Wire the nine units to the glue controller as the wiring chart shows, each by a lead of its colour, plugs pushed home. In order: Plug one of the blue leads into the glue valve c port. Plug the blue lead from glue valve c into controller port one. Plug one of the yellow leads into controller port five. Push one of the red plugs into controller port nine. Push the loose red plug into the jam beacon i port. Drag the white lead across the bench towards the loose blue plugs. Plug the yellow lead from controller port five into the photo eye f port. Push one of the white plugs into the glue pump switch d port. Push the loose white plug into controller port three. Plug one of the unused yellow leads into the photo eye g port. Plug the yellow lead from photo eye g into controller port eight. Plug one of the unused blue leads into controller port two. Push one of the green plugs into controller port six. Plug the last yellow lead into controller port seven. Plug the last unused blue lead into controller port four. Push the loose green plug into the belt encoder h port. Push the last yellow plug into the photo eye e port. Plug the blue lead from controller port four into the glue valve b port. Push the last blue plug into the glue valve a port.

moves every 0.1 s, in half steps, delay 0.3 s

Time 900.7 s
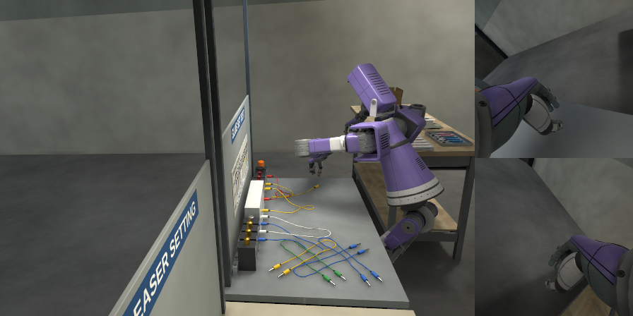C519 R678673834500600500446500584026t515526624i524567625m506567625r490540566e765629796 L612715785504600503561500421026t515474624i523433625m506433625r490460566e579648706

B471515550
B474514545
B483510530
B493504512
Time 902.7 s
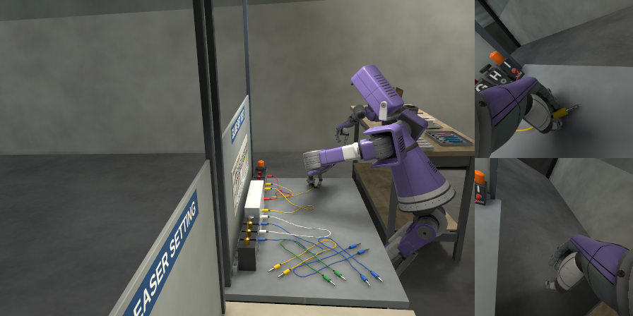C519 R659673814500600500433500574026t515526624i524567625m506567625r490540566e751629791 L605725758504600504574500433018t515470624i523436625m506436625r490460566e586655675

Lt500501500m500505500
Lt500495498i500502499m500501499r500500499
Lt501489496i499504498m500503498r500500497
Lt502483495i499505498m500504498
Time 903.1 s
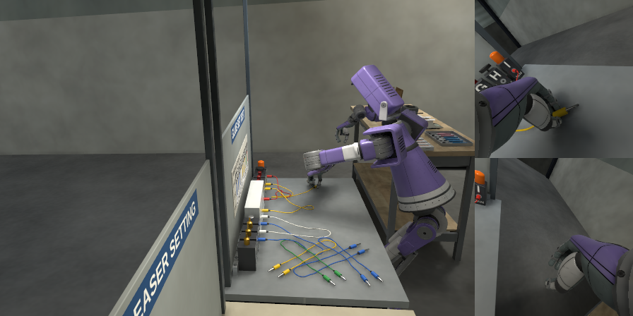C519 R659673814500600500433500574026t515526624i524567625m506567625r490540566e751629791 L605725758504600504574500433011t515467625i524440626m506441625r490460566e586655675

Lt501486496m499505498r500500497
Li499506498m499506498r500500497
L500500500i499507498r500500497
L498490499r500500497
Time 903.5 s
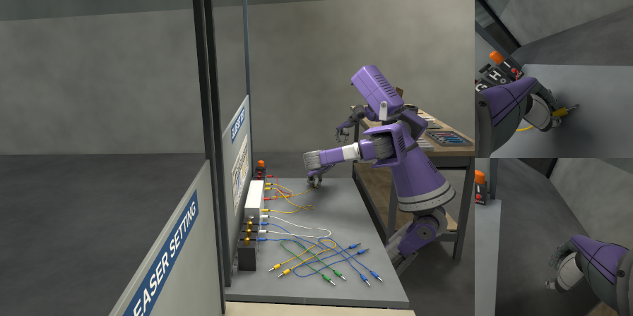C519 R659673814500600500433500574026t515526624i524567625m506567625r490540566e751629791 L605725758504600504574500433009t515465624i524441625m507441625r490460564e586655675

L498476499e494480500
L499448502r500499497e489464501
L497430497500498500500e489458498
L487432484500486500500e488464490
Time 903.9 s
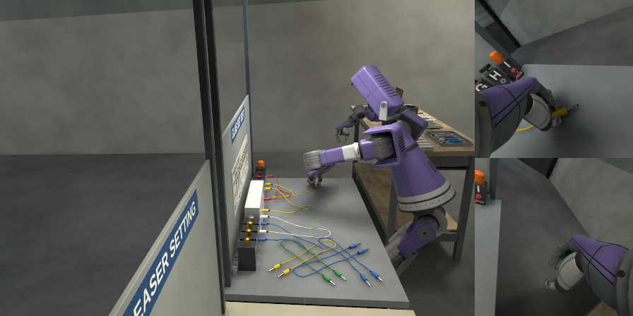C519 R659673814500600500433500574026t515526624i524567625m506567625r490540566e751629791 L606724757504600504574500433008t515465624i524441625m506442625r490460560e586655675

L474440469500468500500t502487496r500499499
L453464447498446499500
L436484430498430499500e491500471
L425496415499418502500r499499499e490506468
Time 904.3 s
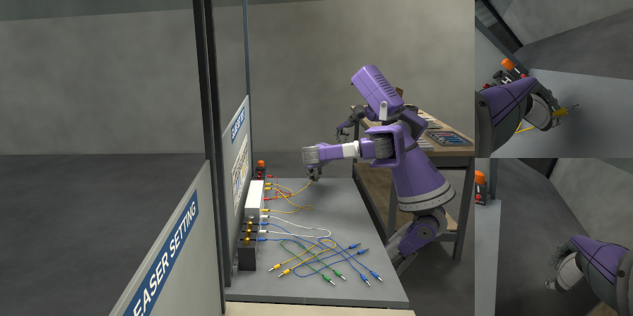C519 R659672814500600500433500574026t515526624i524567625m506567625r490540566e751629791 L604711756503600505577500436008t515465624i524441625m506442625r490459557e583647674

L421500408499410502500e492512467
L417502406498406499500e493512462
L417502406497406500500e490488468
L417502406497406500500e489470472
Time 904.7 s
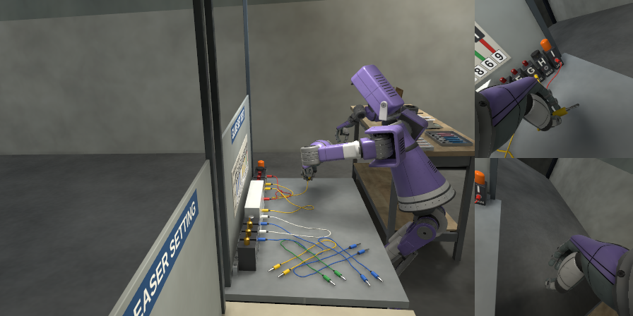C519 R659673814500600500433500574026t515526624i524567625m506567625r490540566e751629791 L591706742501600506598500480008t515465624i524441625m506442625r490458556e581646668

L417502406499406502500e491468471
L419500407499406502500e492476469
L419500410498408499500e493478471
L418502409498410499500e495486472
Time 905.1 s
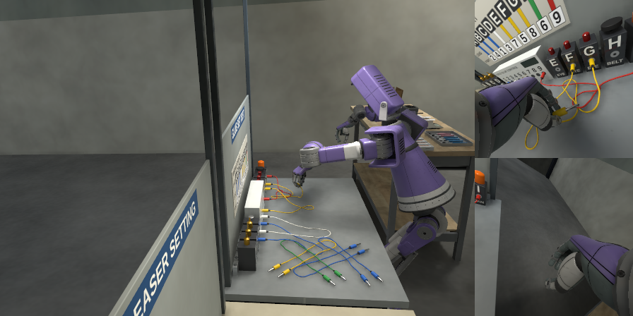C519 R659673814500600500433500574026t515526624i524567625m506567625r490540566e751629791 L574706721498600505588499548008t515465624i524441625m506442625r489457556e579644660

L423504418499418502500e497492482
L434512433499434502500e498496493
L441518452499450502500e502502501
L454526474500472500500
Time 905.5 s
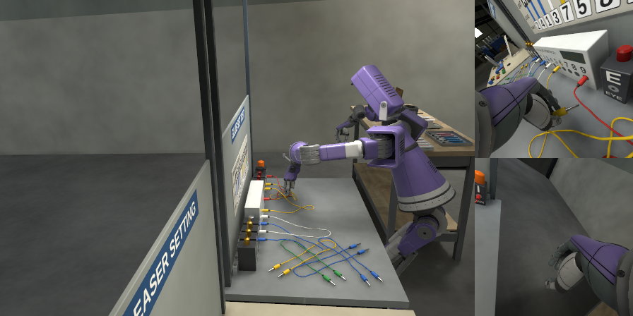C519 R659672814500600500433500574026t515526624i524567625m506567625r490540566e751629791 L556706701496600503536499593008t515465624i524441625m506442625r489457556e577640653

L468530491500490500500
L482522500
L490514502499500502500
L496506502
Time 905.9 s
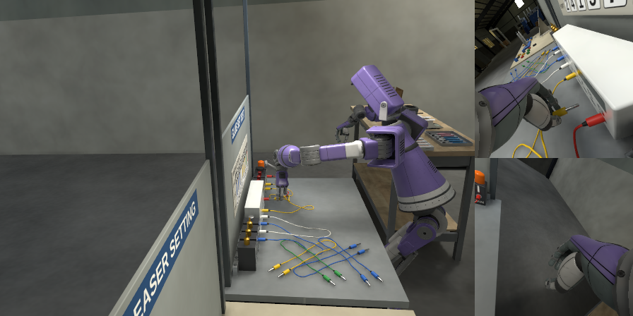C519 R659673814500600500433500574026t515526624i524567625m506567625r490540566e751629791 L543711690495600501498499600008t515465624i524441625m506442625r489457556e577641653

hold
hold
L498500499
L496500499502502501500
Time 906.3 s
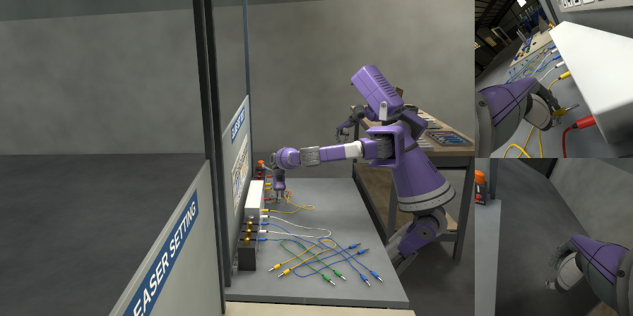C519 R659673814500600500433500574026t515526624i524567625m506567625r490540566e751629791 L540714690495600500497500600008t515465624i524441625m506442625r489457556e578643656

L492500501
L492498501500504500500
L492498501500504500500
L490500502
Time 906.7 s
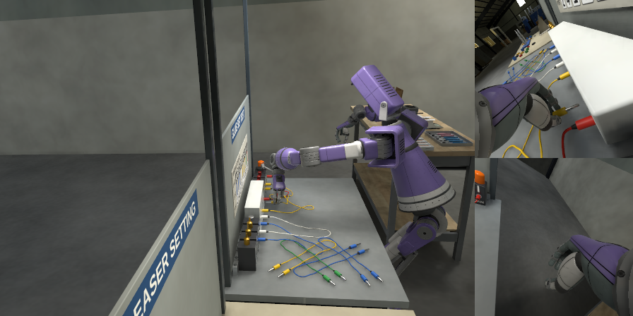C519 R659673814500600500433500574026t515526624i524567625m506567625r490540566e751629791 L540714690494600501498499600008t515465624i524441625m506442625r489457556e578643655

L489500501
L489500501t501488496i498508497
L487500502
L489500504
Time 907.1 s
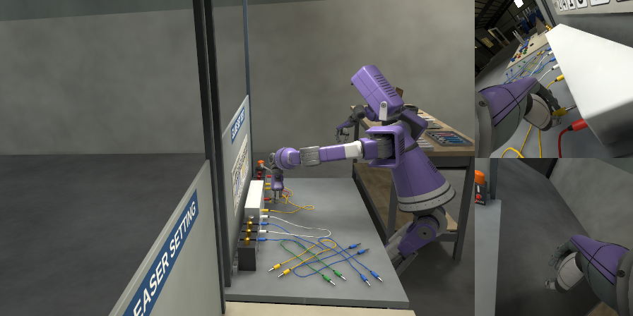C519 R659673814500600500433500574026t515526624i524567625m506567625r490540566e751629791 L537714690494600501500499600008t515465624i524441625m506442625r489457556e578643656

L490500502
L489500501
L487500500
L487500500
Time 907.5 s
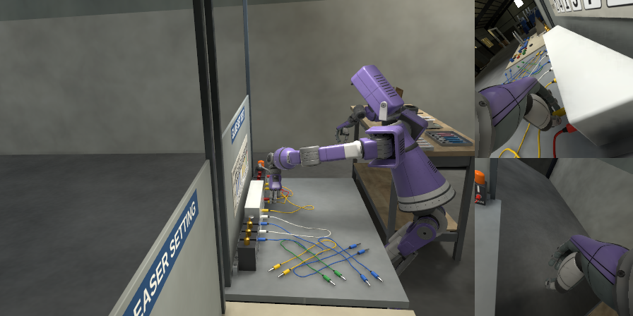C519 R659673814500600500433500574026t515526624i524567625m506567625r490540566e751629791 L535714691494600501500499600008t515465624i523441625m506442625r489457556e578643658

L486500501
L490500502
hold
hold
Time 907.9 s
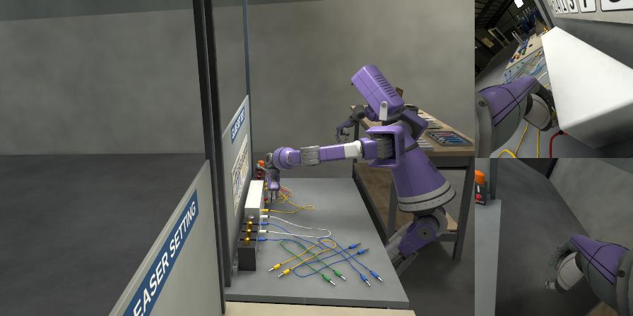C519 R659672814500600500433500574026t515526624i524567625m506567625r490540566e751629791 L533714691495600501500499600008t514465624i523441625m506442625r489457556e578643660

Lt503480493i498511496m500509496r500500501
Lt504472488i498515494m500513493
L496500502
L494500500t504472487i498516493m499514493r500500499
L492500501
L490500502
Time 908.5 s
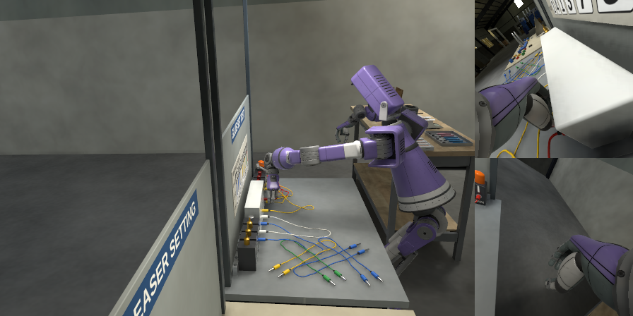C519 R659672814500600500433500574026t515526624i524567625m506567625r490540566e751629791 L532714691495600501500499600007t514464624i523441625m506442625r489457556e579643661

L486498504t505471486i497515494
L483498504
L480500504
L478500505
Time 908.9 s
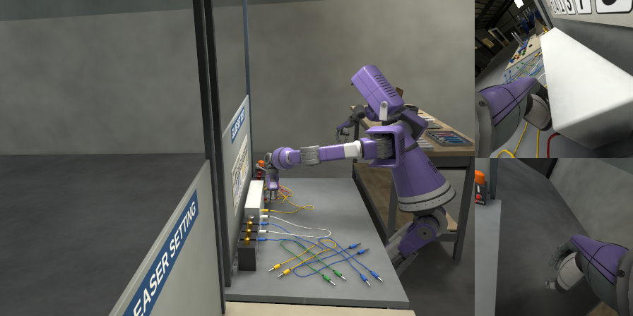C519 R659672814500600500433500574026t515526624i524567625m506567625r490540566e751629791 L532714691495600500499500600007t514464624i524442625m505442625r489457555e579644661

L480500504
L480498504
L483498504
L480498504
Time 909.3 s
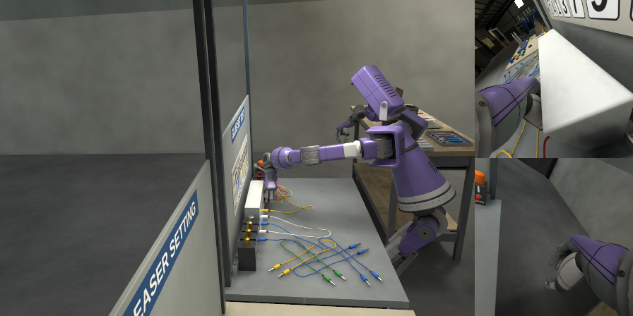C519 R659672814500600500433500574026t515526624i524567625m506567625r490540566e751629791 L529714691495600500499500600006t514463623i525441625m505442625r489457555e579644664

hold
hold
L485500503
L490500502
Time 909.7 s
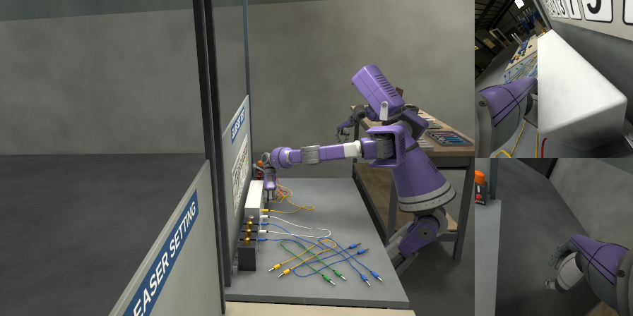C519 R659672814500600500433500574026t515526624i524567625m506567625r490540566e751629791 L529714692496600500499500600006t512463623i525441625m505441625r489457555e580645666

L494500500
L497500500
hold
hold
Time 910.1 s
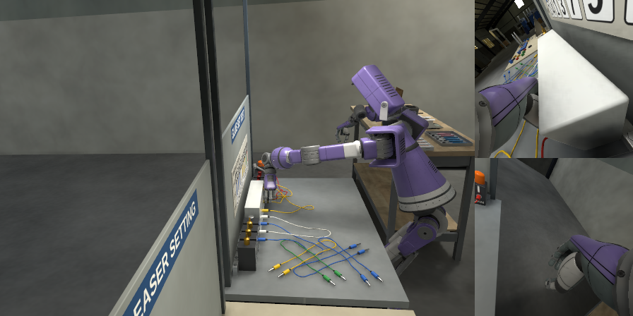C519 R659672814500600500433500574026t515526624i524567625m506567625r490540566e751629791 L529714692495600500499500600006t513463623i525441625m505441625r489457555e580645666

R492504491 Lt504475489i496513495m500513494
R484510476 L494496500t502489497i498506499m500505498
R469520453500502500500 L499490502t500501500i501500500m500499500
R456530431499504502500 L504480498502502501500i501499500
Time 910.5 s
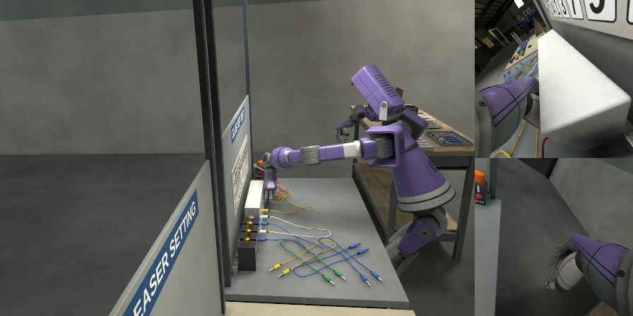C519 R659673814500600500433500574026t515526624i524567625m506567625r490540566e751629791 L529714691495600500499499600006t513463623i525441625m505442625r489457555e579644664

R445538413499504502500 L514462496500510500500t500502499i500499499m500499499e489466467
R438542400499504502500 L523448491500522500500t500502500m500499500r500501502
R435542397499506502500e382472530 L527446487498540499500t501508501i499494500m501493500r500501505
R435544397e367478520 L527450481500558497500t501508501i499493500m501493500r501503506
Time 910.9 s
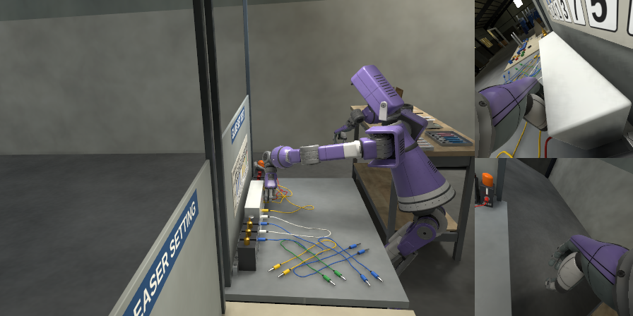C519 R651678802499600499434500575026t515526624i524567625m506567625r490540566e745627794 L530711691494600501501499600008t513464623i525440625m505441625r489457555e579643662

R437542399499504502500e360490509 L527452481500574497500r501502506
R438542397499506502500e351502496 L529452478497586497500t501503500r500501505
R437542399499506502500e348514481 L531454476497588497500r500500504
R434544396499504502500e350524466 L531450476498590496500
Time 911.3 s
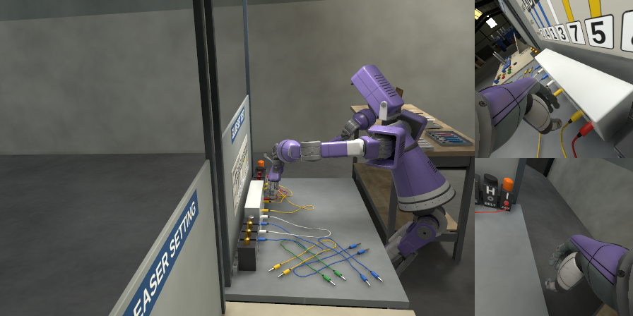C519 R637687780499600499436500577026t515526624i524567625m506567625r490540566e720621800 L535699688495600503536499593022t514472624i524434625m506434625r490460561e577633647

R435544394499504502500e357532452 L529452478498592496500
R435542394499504502500e368536439 L531450479498592499500
R437544396499504502500e379544426 L532452478497592500500
R437544396499504502500e393546419 L531452476497590500500
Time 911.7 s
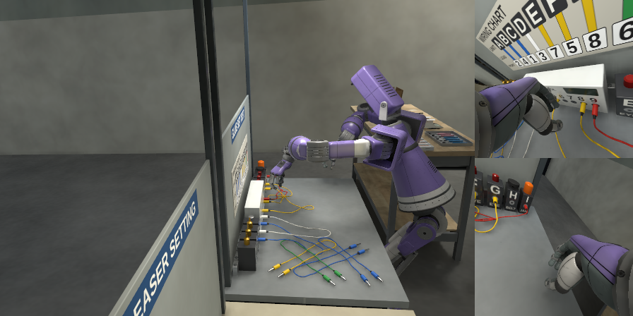C519 R623697758498600498440500580026t515526624i524567625m506567625r490540566e688624796 L542688683499600503586500550025t515473624i524433625m506433625r490460566e580626625

R437542399500504503500e407546412 L527458478498578499500
R438542400500504503500e419546407 L523464483498568499500
R443538409497504503500e438540413 L515472489498550499500
R451532422e456548425 L509484492498530499500
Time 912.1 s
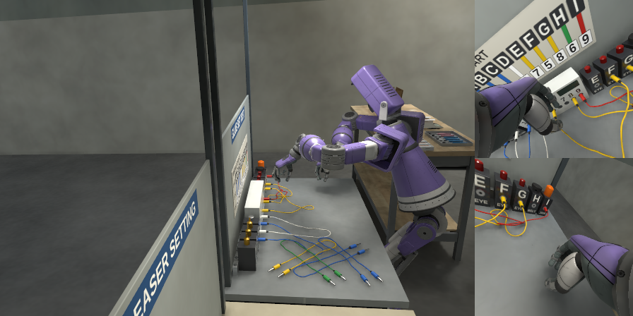C519 R609706735497600498443500582026t515526624i524567625m506567625r490540566e661633781 L549678678499600501599501485025t515473624i524433625m506433625r490460566e590626602

R466522447500502503500e479550451 L503492497500514500500
R481514470e494544474
R490506487e499524489 L500500500
hold
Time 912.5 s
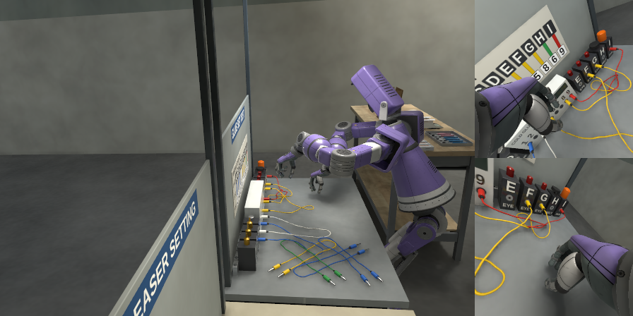C519 R597714716496600497445500583026t515526624i524567625m506567625r490540566e646643762 L552673676500600500589500454025t515473624i524433625m506433625r490460566e598629593

hold
hold
hold
hold
R500500503
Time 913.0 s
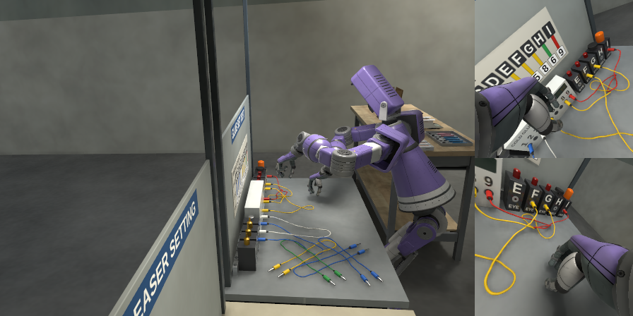C519 R596715713495600497445500584026t515526624i524567625m506567625r490540566e645649758 L552673676500600500588501453025t515473624i524433625m506433625r490460566e598629592

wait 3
B500501502
B500503508
B500507517
B500511527
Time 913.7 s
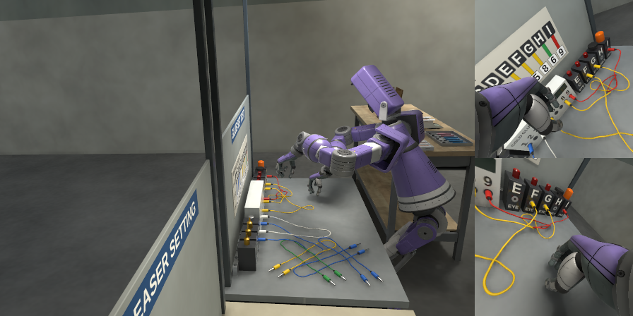C519 R596715713495600497445500584026t515526624i524567625m506567625r490540566e646649758 L552673676500600500588501453025t515473624i524433625m506433625r490460566e598629592

B500515536
B499519544
B499522552
B499524558
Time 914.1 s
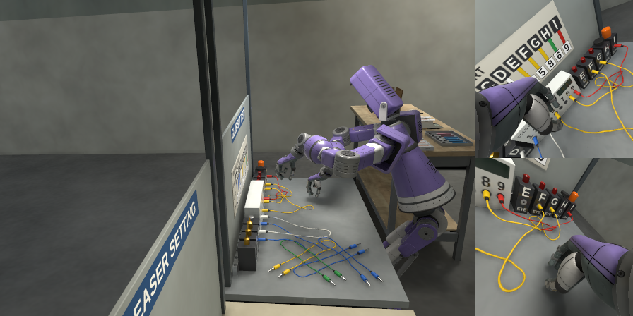C519 R592715707495600497441500581026t515526624i524567625m506567625r490540566e640649754 L550673667499600500591501458025t515473624i524433625m506433625r490460566e600629586

B498527565
B498529570
B498532575
B498533578
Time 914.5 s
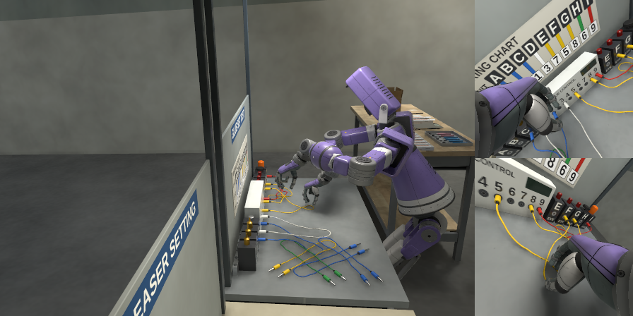C519 R584715683496600497430500571026t515526624i524567625m506567625r490540566e624649736 L548673637500600500596501472025t515473624i524433625m506433625r490460566e610629564

B497534580
B497533580
R502498501 B497533581
B498533580
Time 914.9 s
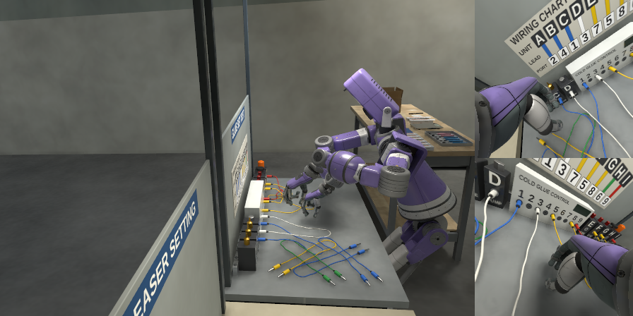C519 R578715646497600496416500553026t515526624i524567625m506567625r490540566e605649707 L553673593500600500600501494025t515473624i524433625m506433625r490460566e630629536

B498533579
B498531575
B498529569
B498527564
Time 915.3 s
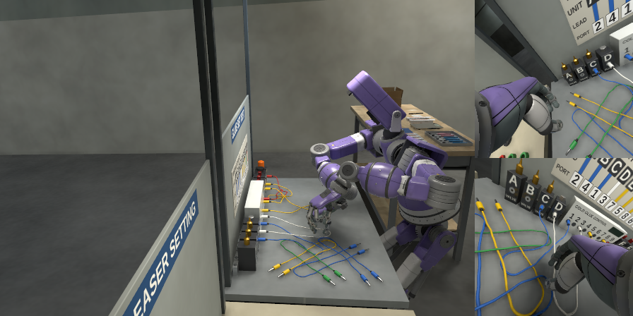C519 R581715605498600495405500531026t515526624i524567625m506567625r490540566e593649671 L570673549499600500598501518025t515473624i524433625m506433625r490460566e658629512

B498524559
B499521552
B500518544
B500515536
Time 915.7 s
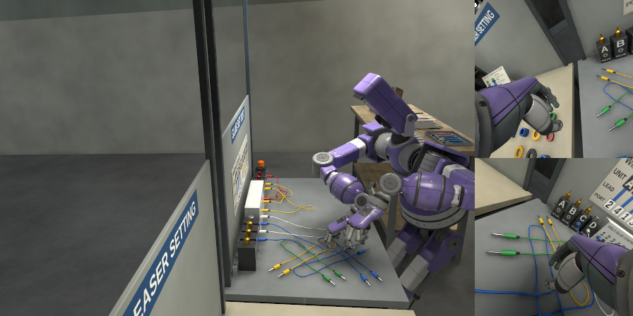C519 R592715571499600495401500510026t515526624i524567625m506567625r490540566e589649638 L594673513499600500592501539025t515473624i524433625m506433625r490460566e688629496

B500512528
B500508518
B500504510
hold
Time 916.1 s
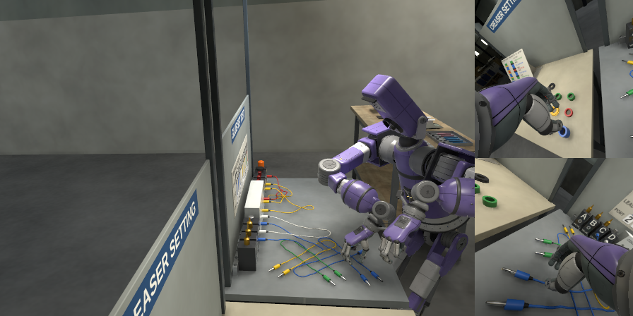C519 R603715550500600495400500496026t515526624i524567625m506567625r490540566e591649616 L613673493499600500586501552025t515473624i524433625m506433625r490460566e708629490

hold
hold
hold
R500502497
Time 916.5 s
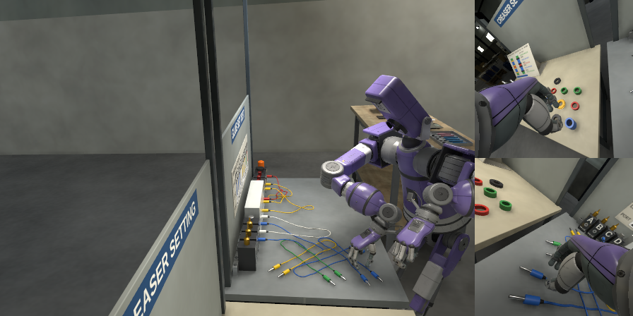C519 R607715545500600495400500492026t515526624i524567625m506567625r490540566e592649611 L618673489499600500584501555025t515473624i524433625m506433625r490460566e714629489

R501516490e508522497
R502532483e517542496
R502538483e520550498
R503536487t500502500i500498500m500498500e517548502
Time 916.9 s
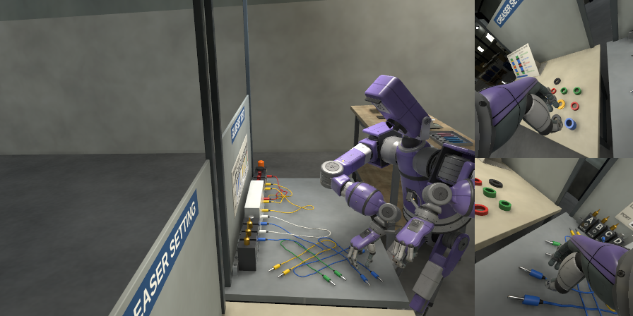C519 R606715545500600495400500493026t515526624i524567625m506567625r490540566e592649611 L618673489500600500584501555025t515473624i524433625m506433625r490460566e713629489

R502526494t500504500i500495500m500495500e512538505
R500516500e508526507
R497510500t500503500i500495500m500495500e505518507
Rt500503500i500495500m500495500e505516507
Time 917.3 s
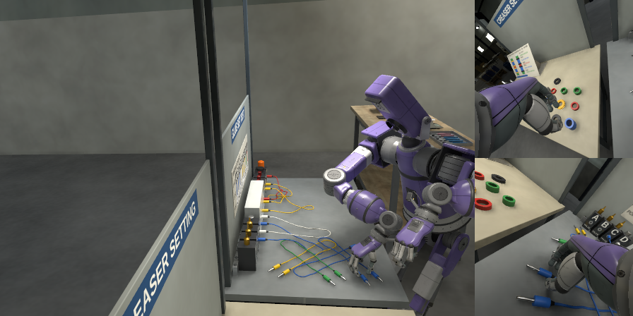C519 R607723542500600495400500493025t515527624i524567625m506567625r490540566e595659610 L618673489500600500584500555025t515473624i524433625m506433625r490460566e714629489

Ri500495500m500495500
Rt500503500i500495500m500495500
Rt500498500i500498500m500495500
Rt500501500m500499500
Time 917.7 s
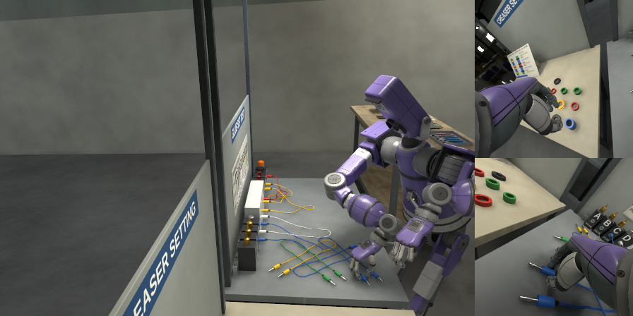C519 R606725542500600495400500493014t515531624i524560625m506561625r490540566e597663611 L618673489500600500584501555025t515473624i524433625m506433625r490460566e714629489

Rt500508498i499497499m500498499r500500499
Rt501514496i498494498m500497498r500500497
Rt501515495i498493497m500495497
Rt501512497r500500497
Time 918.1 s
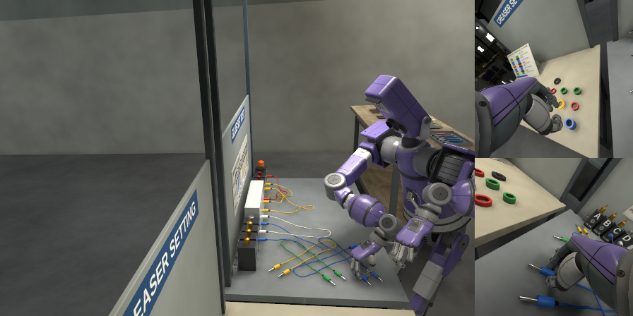C519 R606725542500600495400499493012t515530624i524557626m506556625r490540566e597663612 L618673489500600500584500555025t515473624i524433625m506433625r490460566e714629489

Rt501509498i499494498m499496498r500500497
Rm499496499
R500496500r500501497
R500484500r500501497e497504503
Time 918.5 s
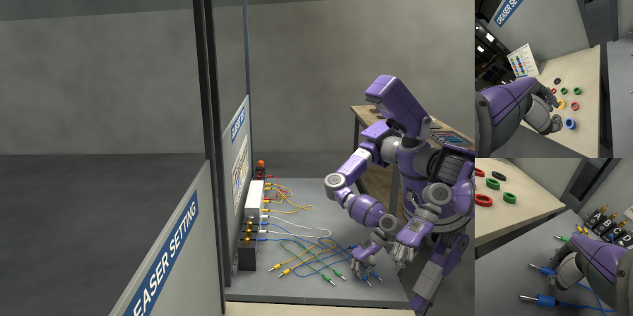C519 R607725542500600495400500493009t515533624i523557625m507557625r490540563e597664612 L618673489500600500584500555025t515473624i524433625m506433625r490460566e714629489

R500462500e498504506
R499440502r500501498e495492503
R492430509500504500500e486476504
R481436526503512500500e477464509
